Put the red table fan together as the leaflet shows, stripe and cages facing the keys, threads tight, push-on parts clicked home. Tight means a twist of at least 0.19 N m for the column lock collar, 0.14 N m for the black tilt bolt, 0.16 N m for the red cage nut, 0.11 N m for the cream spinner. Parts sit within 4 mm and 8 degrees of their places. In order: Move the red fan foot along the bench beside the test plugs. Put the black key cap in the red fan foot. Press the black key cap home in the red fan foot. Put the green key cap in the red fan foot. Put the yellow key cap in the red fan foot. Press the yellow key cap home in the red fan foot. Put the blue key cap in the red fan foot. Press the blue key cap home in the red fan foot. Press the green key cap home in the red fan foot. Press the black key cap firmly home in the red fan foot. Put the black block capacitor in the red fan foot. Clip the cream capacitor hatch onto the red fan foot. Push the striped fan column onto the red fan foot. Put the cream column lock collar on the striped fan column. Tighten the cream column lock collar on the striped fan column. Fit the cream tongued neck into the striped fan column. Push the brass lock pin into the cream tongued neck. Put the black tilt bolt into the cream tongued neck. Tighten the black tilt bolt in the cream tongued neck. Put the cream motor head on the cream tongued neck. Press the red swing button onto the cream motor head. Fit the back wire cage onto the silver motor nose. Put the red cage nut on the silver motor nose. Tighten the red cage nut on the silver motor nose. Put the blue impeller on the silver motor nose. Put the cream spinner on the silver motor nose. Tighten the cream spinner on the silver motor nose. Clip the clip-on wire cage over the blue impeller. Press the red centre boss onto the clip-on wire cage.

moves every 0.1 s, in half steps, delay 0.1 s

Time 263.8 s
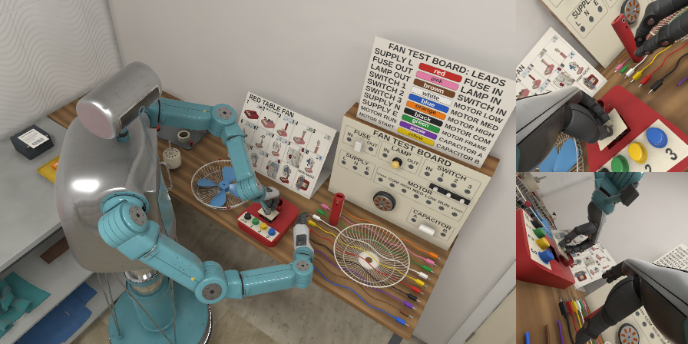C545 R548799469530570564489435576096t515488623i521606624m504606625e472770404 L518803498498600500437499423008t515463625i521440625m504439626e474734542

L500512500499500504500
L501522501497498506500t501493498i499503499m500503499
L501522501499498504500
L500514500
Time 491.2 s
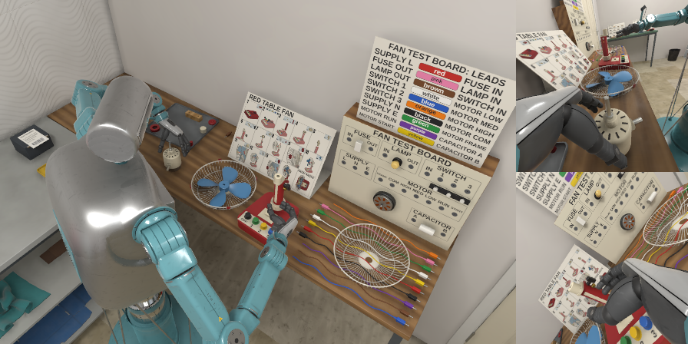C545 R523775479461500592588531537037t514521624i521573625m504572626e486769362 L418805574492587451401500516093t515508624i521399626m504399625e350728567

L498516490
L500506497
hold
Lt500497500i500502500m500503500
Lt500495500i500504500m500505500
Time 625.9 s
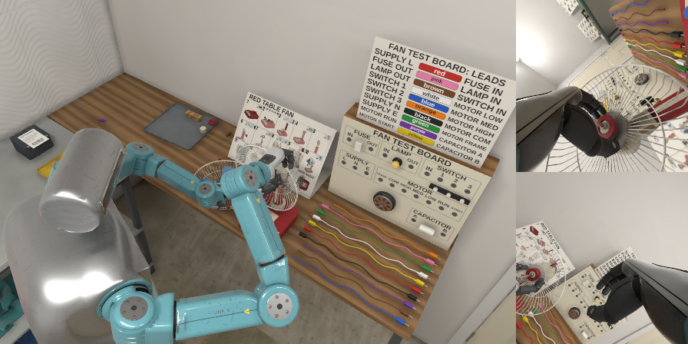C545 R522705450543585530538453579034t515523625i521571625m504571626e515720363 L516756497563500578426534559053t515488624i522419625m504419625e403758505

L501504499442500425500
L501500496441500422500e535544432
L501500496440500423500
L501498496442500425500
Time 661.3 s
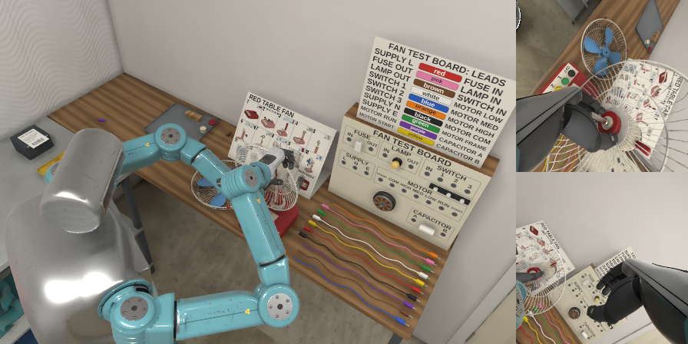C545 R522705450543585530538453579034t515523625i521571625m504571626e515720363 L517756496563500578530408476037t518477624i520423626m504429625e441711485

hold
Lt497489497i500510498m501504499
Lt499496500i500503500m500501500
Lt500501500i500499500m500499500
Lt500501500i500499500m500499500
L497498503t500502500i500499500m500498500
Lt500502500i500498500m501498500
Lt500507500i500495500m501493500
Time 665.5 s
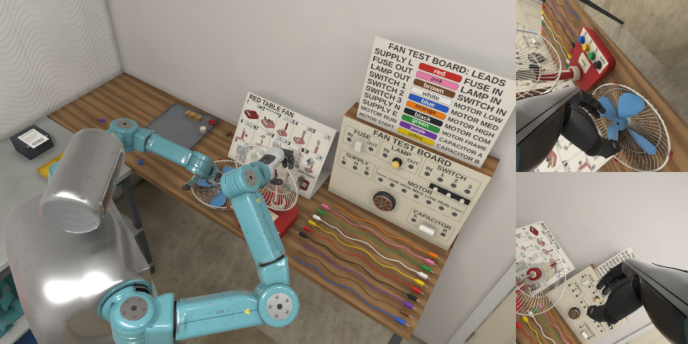C545 R522705450543585530538453579034t515523625i521571625m504571626e515720363 L467791523474575560408462508056t515489625i521418626m504417625e390735521

L500516544473460473500
L506514544473458473500
L510514542473458473500
L513516539475456471500
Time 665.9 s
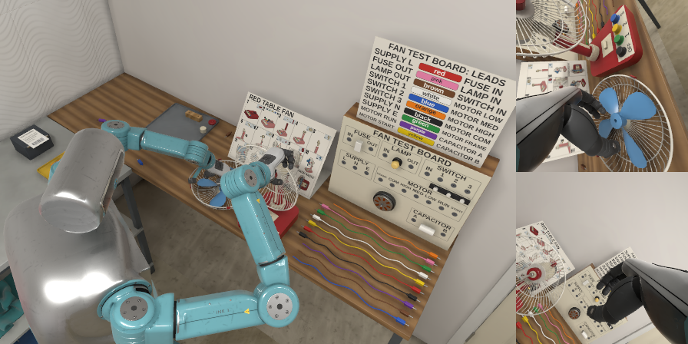C545 R522705450543585530538453579034t515523625i521571625m504571626e515720363 L468794531476590535403480484056t515489625i521418626m504417625e384737521

L514516535476456473500e489508498
L514514529479458475500
L514514523481462477500
L513518518484466479500
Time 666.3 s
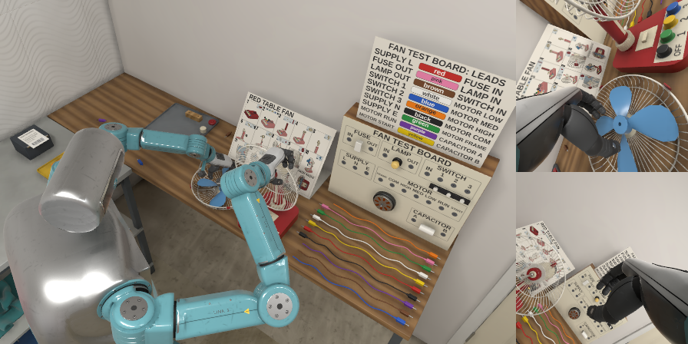C545 R522705450543585530538453579034t515523625i521571625m504571626e515720363 L471798538487598512410493456056t515489625i521418626m504417625e383740520

L512518514487470482500
L509518508491476486500
L504516504494482489500
L501512501495488493500
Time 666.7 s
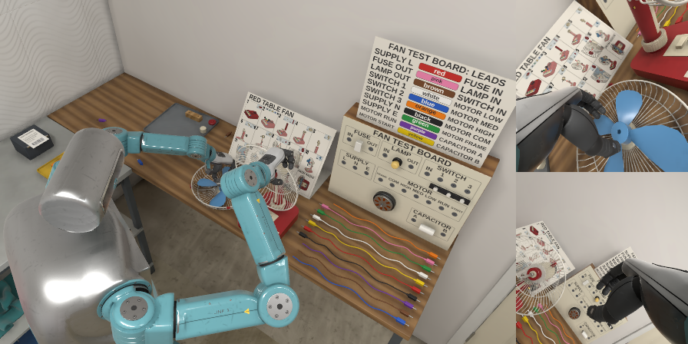C545 R522705450543585530538453579034t515523625i521571625m504571626e515720363 L474802540497600501421499439056t515489625i521418626m504417625e383743519

L500508500498494496500
hold
L500500500500498500500
hold
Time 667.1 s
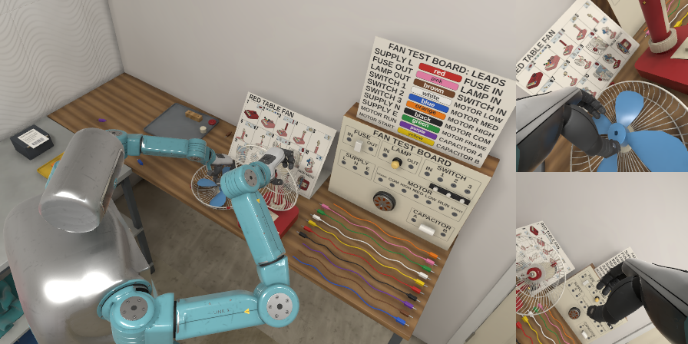C545 R522705450543585530538453579034t515523625i521571625m504571626e515720363 L474803540500600500424500435056t515489625i521418626m504417625e383744519

hold
hold
L499526501
L499552501
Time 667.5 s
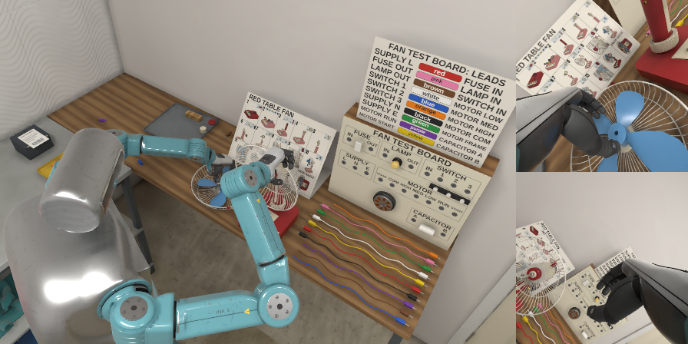C545 R522705450543585530538453579034t515523625i521571625m504571626e515720363 L474805540500600500424500435056t515489625i521418626m504417625e383745518

L499558501
L500546500
L499526499
hold
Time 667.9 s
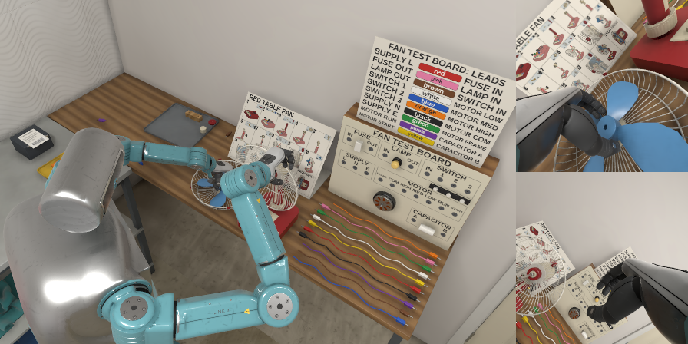C545 R522705450543585530538453579034t515523625i521571625m504571626e515720363 L474815540500600500424500435056t515489625i521418626m504417625e384749516

hold
Lt500498500i500502500m500503500
Lt500496500i500505500m500505500
Lt500496500i500505500m500505500
Lt500496500i500505500m500505500
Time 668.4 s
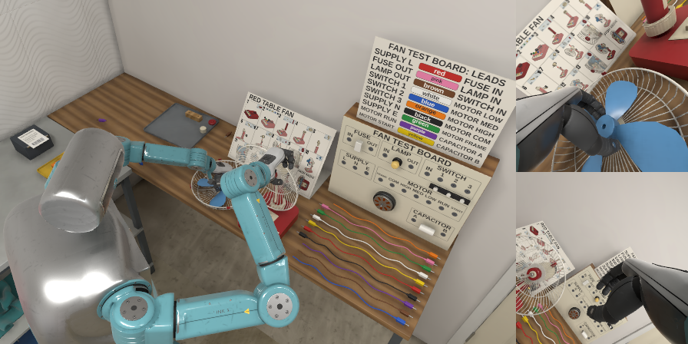C545 R522705450543585530538453579034t515523625i521571625m504571626e515720363 L474815540500600500424500435049t515486625i521422626m504422625e384749516

Lt500496500i500506500m500505500
Lt500496500i500506500m500505500
Lt500496500i500506500m500505500
Lt500495500i500506500m500505500
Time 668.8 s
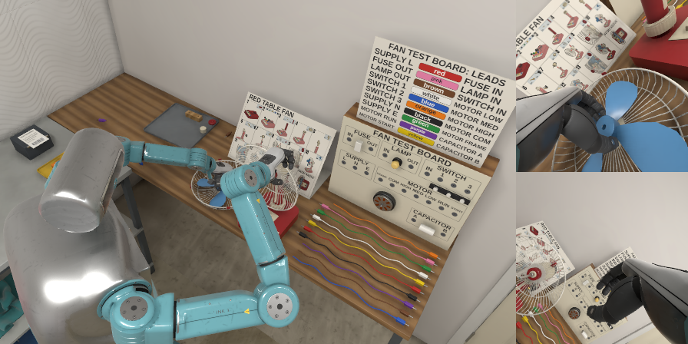C545 R522705450543585530538453579034t515523625i521571625m504571626e515720363 L474815540500600500424500435040t515482625i521428626m504427626e384749516

Lt500500499i500501500m500506500
hold
Lm500507499
Lm500507499
Lt500498500
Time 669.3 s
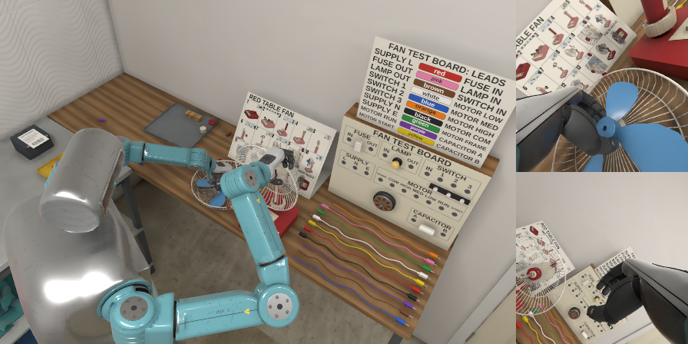C545 R522705450543585530538453579034t515523625i521571625m504571626e515720363 L474814540500600500424500435040t515485624i521429626m504430626e384749516

Lt500495500i500504499m500502499
Lt501487499i500508498m500504498
Lt501479497i499512497m500506498
Lt501478496i499512497m500508497
Lt501485497i500507498m500506498
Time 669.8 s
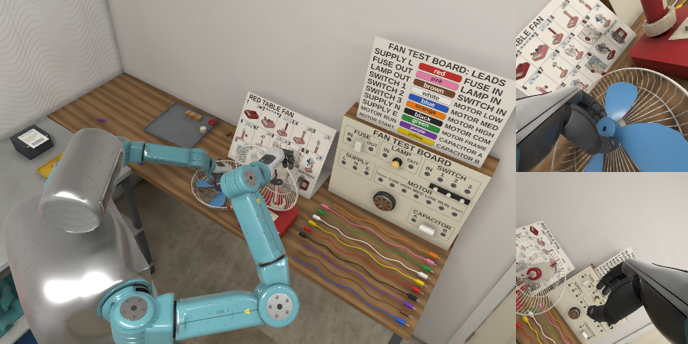C545 R522705450543585530538453579034t515523625i521571625m504571626e515720363 L474815540500600500424500435036t515483624i521432625m504432625e384749516

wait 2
L501468501
L501436501e491470516
L500418500501500499500t500484497i500508498e488462519
L494420497506500497500t500485498i500507499
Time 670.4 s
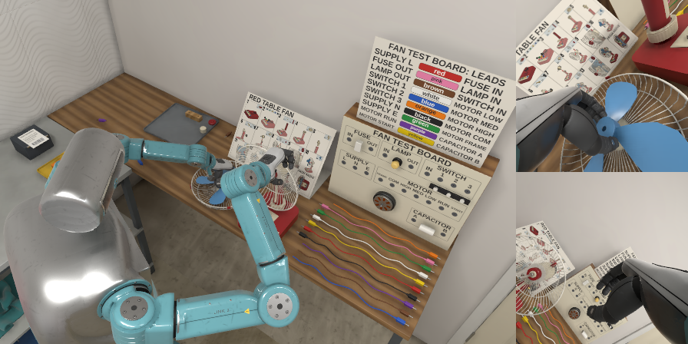C545 R522705450543585530538453579034t515523625i521571625m504571626e515720363 L474806540500600500424500435036t516483624i521432625m504431625e382744519

L484428494517502491500i500508498
L473438488529504483500t501482497i500509498m500507498
L463448485537506477500t501480496i500511497
L458452483540506474500t501479496m500508497
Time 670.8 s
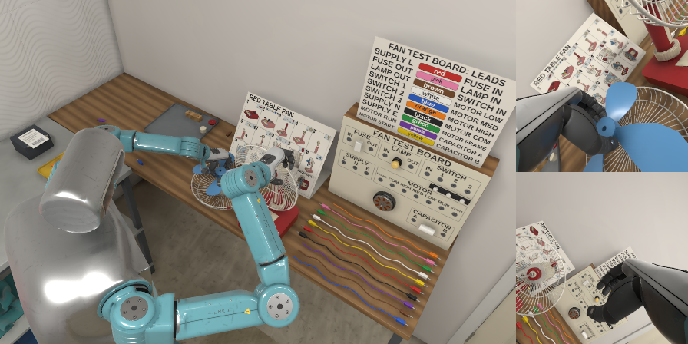C545 R522705450543585530538453579034t515523625i521571625m504571626e515720363 L470791539510598516424518438036t515483624i521432625m504431625e371740521

L460456482541506473500
L460456482543506474500
L460458482543506474500
L462460479543506474500
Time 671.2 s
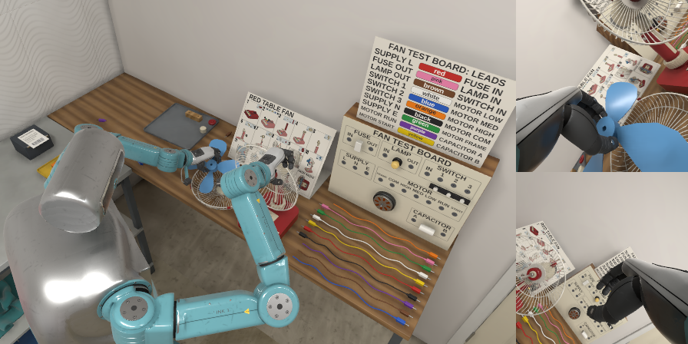C545 R522705450543585530538453579034t515523625i521571625m504571626e515720363 L462780536529585544428550452036t515483624i521432625m504431625e357739519

L469464472543508474500
L474468463544508475500e478506491
L481472456544506475500
L485474451543506474500
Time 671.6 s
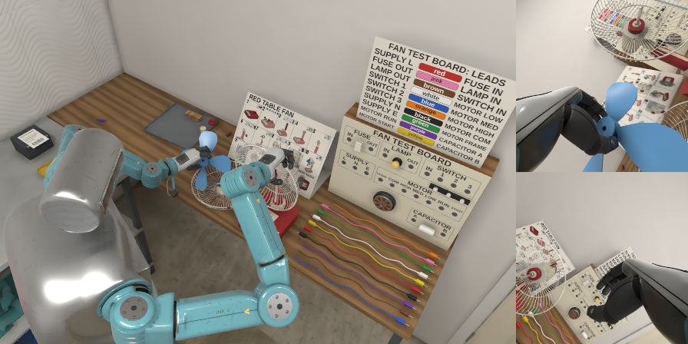C545 R522705450543585530538453579034t515523625i521571625m504571626e515720363 L456771530547559566438575476036t515483624i521432625m504431625e352741517

L488476448543506474500
L491476448543506474500
L502476442543506474500
L517476434539506476500
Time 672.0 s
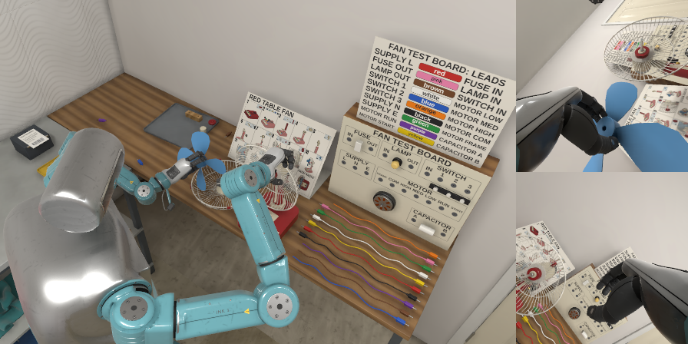C545 R522705450543585530538453579034t515523625i521571625m504571626e515720363 L454764519558526577454589505036t515483624i521432625m504431625e353749514

L544480429528504482500e554556482
L565486426518502489500t500481497i499510498m500507498e574560478
L580486427511502494500t500486498i500507499m500506499
L585488428506502497500
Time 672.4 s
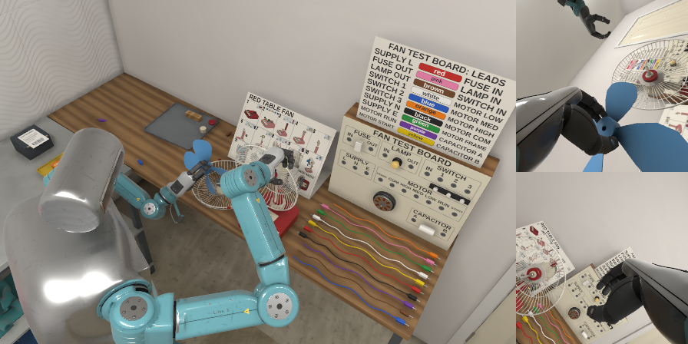C545 R522705450543585530538453579034t515523625i521571625m504571626e515720363 L464760504562504578465591523036t515483624i521432625m504431625e368762509

L583490430504502498500t501484497i500508498m500506498
L582490431t501482497i500509498m500507498e589536457
L580492440503500500500t501480496i499511497e586524460
L576492450t501479496
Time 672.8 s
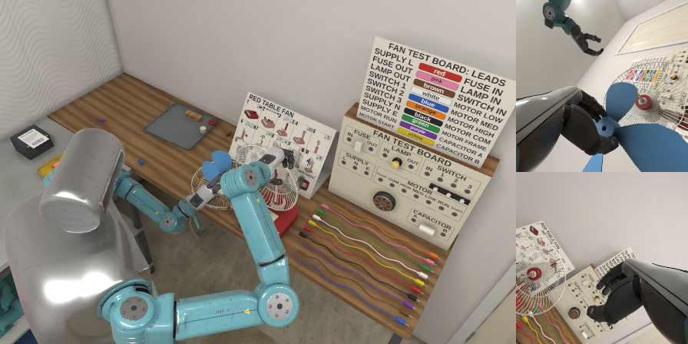C545 R522705450543585530538453579034t515523625i521571625m504571626e515720363 L483757489562501578466591526036t515483624i521432626m504431626e387770499

L571494462501502499500m500508497
L564494472i500511497
L554496479
L546498485
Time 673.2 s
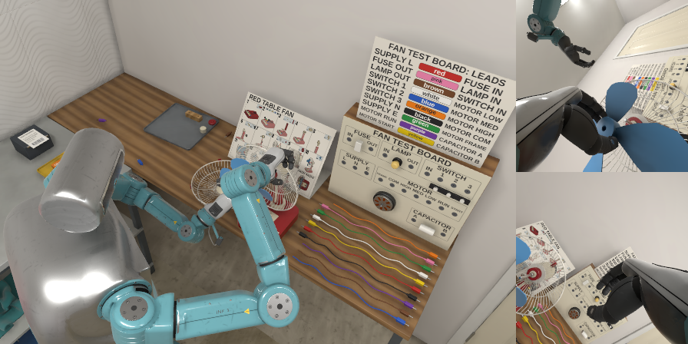C545 R522705450543585530538453579034t515523625i521571625m504571626e515720363 L497756481562499578467591527036t515483624i521432625m504431626e400772492

L531498490
L517498494t501486497i500507498m500506498
L507500498
hold
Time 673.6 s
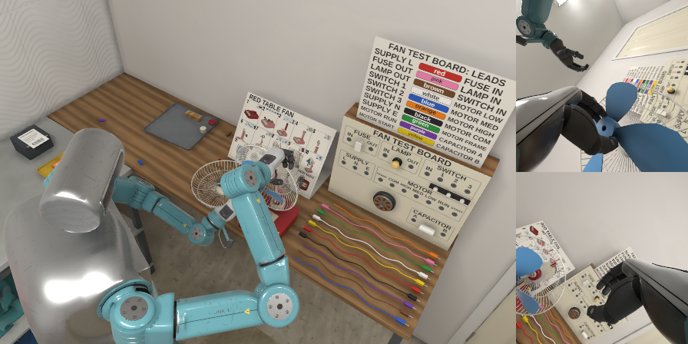C545 R522705450543585530538453579034t515523625i521571625m504571626e515720363 L503756479563500578467591527036t515483624i521432625m504431626e404772489

hold
hold
hold
L506498508
L511496515504500498500
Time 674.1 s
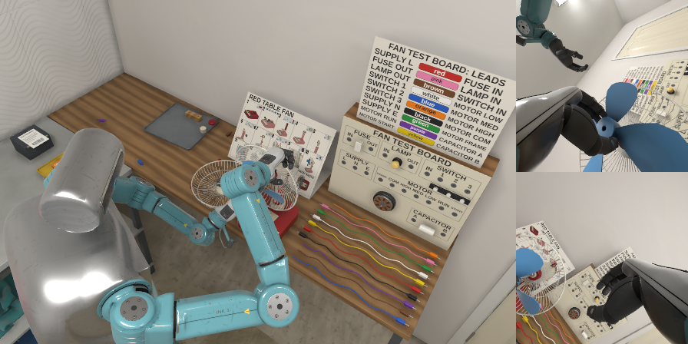C545 R522705450543585530538453579034t515523625i521571625m504571626e515720363 L504756480563500578467591527036t515483624i521432625m504432625e404772490

L512496516
L510498512501502499500
L509500511
L507500510
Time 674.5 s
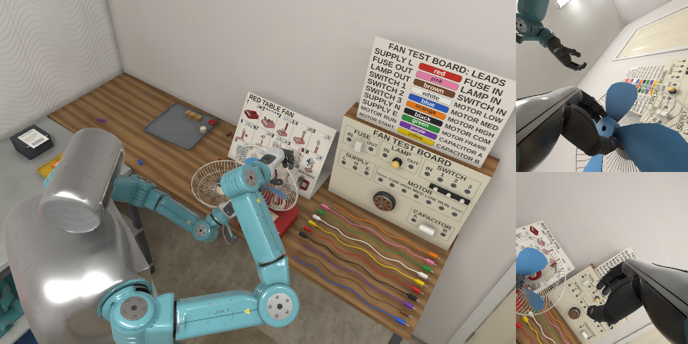C545 R522705450543585530538453579034t515523625i521571625m504571626e515720363 L506755483563498577469591528036t515483624i521432625m504432625e405771491

L507500510
L506500508
hold
L501500501
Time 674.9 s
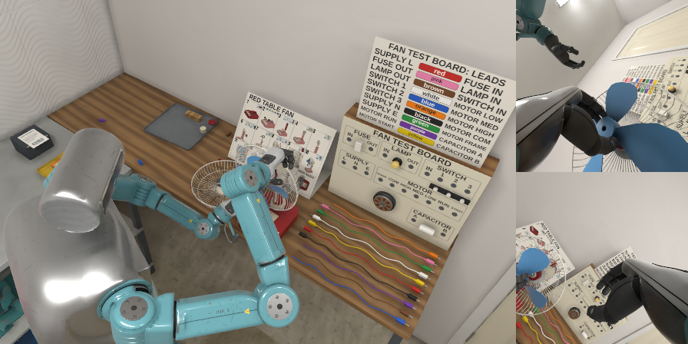C545 R522705450543585530538453579034t515523625i521571625m504571626e515720363 L507755485563498577469591528036t515483624i521432625m504432625e405770491

L501500501
hold
hold
hold
L507498510
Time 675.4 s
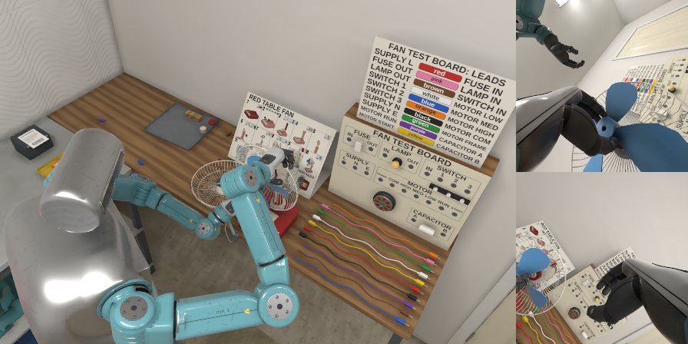C545 R522705450543585530538453579034t515523625i521571625m504571626e515720363 L508755485563498577469591528036t515483624i521432625m504432625e405770491

L515498519
L518500522e513488507
L515500519
L512500514
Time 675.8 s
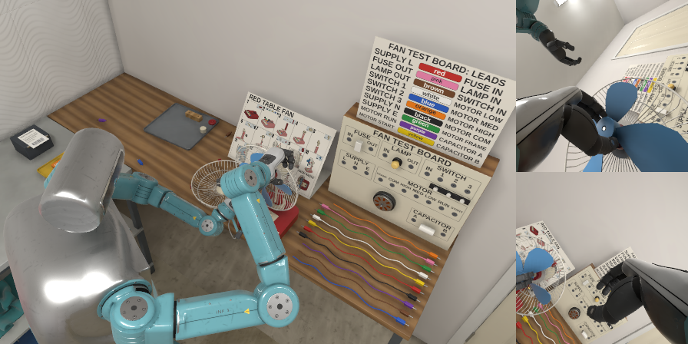C545 R522705450543585530538453579034t515523625i521571625m504571626e515720363 L511755489563498577469591528036t515483624i521432625m504432625e407768492

L507500510
L504500504
hold
L501500501
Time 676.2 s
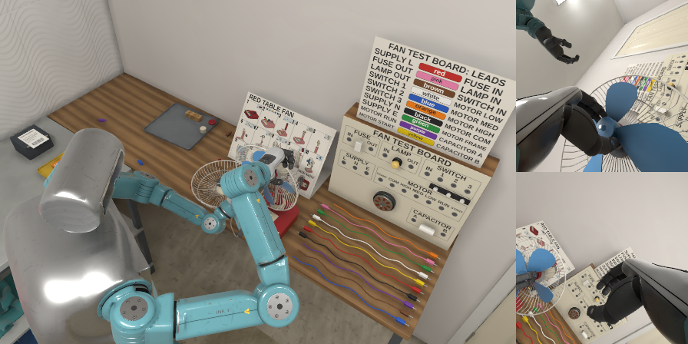C545 R522705450543585530538453579034t515523625i521571625m504571626e515720363 L512755490563498577469591528036t515483624i521432625m504432625e408768492

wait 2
L502500504
L505500507
L505500507t500484497
Lt500482497i500508498
Lt501480496i500510497m501506498
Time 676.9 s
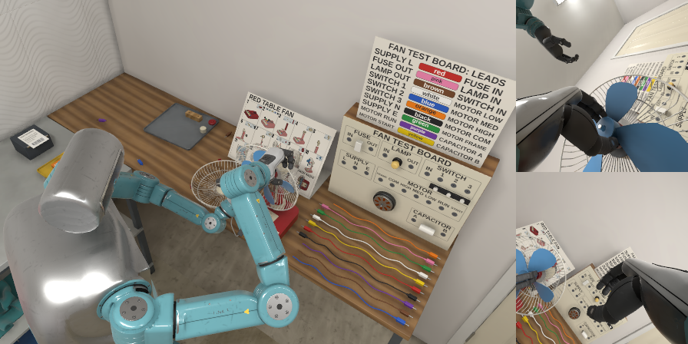C545 R522705449543585530538453579034t515523625i521571625m504571626e515720363 L512755491563498577469591528036t515483624i521433625m504432625e408767492

Lt501479496m501507498
hold
L500500500m500507498
L497500494
L497500494
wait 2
